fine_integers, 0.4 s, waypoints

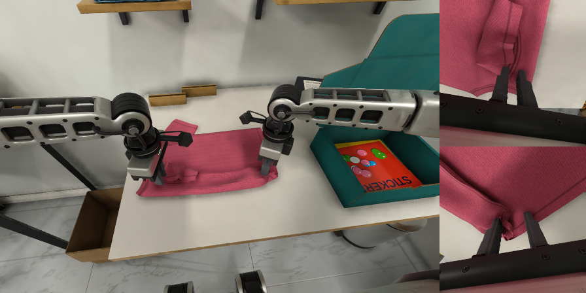R 400 -186 798, -6 1 -100, 86 -51 -6, 36. L 389 108 820, 0 0 -100, -98 22 0, 14. Base. Head -8 50. Camera 116 -11 1246, 64 -9 -77, -14 -99 0
39958,-18603,79765,-26980,-15321,773,3603,38878,10782,81992,19614,-24504,-22,1364,0,0,0,-1389,8738

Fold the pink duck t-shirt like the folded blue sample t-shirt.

39944,-18612,79668,-27087,-15363,597,3610,37722,11160,79968,19761,-24438,-7,1364,0,2,3,-1355,8717
